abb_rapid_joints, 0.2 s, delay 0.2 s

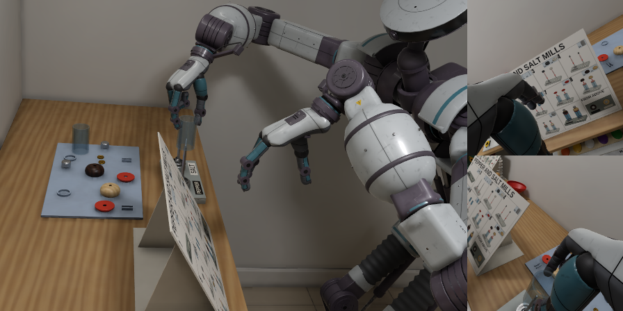R joints 123 65 -85 122 83 -60 40, 659 -179 221, -8 19 -98, 92 39 0, 28, tips 21 24 153, 22 89 155, 9 55 79. L joints 89 55 -36 140 62 -108 62, 563 211 252, 0 0 -100, -100 0 0, 119, tips 22 14 152, 30 -130 154, 6 -130 154. Torso joints 412. Base. Camera 1065 1231 809, -33 -85 -42, -94 30 13
T_ROB_R: MoveAbsJ [122.9,65.4,-84.8,121.8,82.7,-60.1,40.4], vmax, fine, tool0;
T_ROB_R: g_MoveTo 27.9;
T_ROB_R: Set_thumb [21.3,23.8,153.0];
T_ROB_R: Set_index [22.0,89.5,154.6];
T_ROB_R: Set_middle [8.9,54.7,79.1];
T_ROB_L: MoveAbsJ [88.6,55.5,-35.9,139.6,62.2,-108.1,62.4], vmax, fine, tool0;
T_ROB_L: g_MoveTo 119.0;
T_ROB_L: Set_thumb [21.5,13.6,151.9];
T_ROB_L: Set_index [29.9,-129.6,153.6];
T_ROB_L: Set_middle [5.8,-130.1,154.5];
Set_torso [412.4];
Set_base [0.0,0.0,0.0];

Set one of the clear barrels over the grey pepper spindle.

T_ROB_R: MoveAbsJ [119.2,65.9,-88.7,122.5,76.9,-54.9,41.8], vmax, fine, tool0;
T_ROB_R: g_MoveTo 12.3;
T_ROB_R: Set_thumb [22.2,33.8,151.4];
T_ROB_R: Set_index [23.0,80.3,153.5];
T_ROB_R: Set_middle [8.9,54.7,79.0];
T_ROB_L: MoveAbsJ [88.6,55.5,-35.9,139.6,62.2,-108.0,62.4], vmax, fine, tool0;
Set_base [0.1,0.1,0.0];
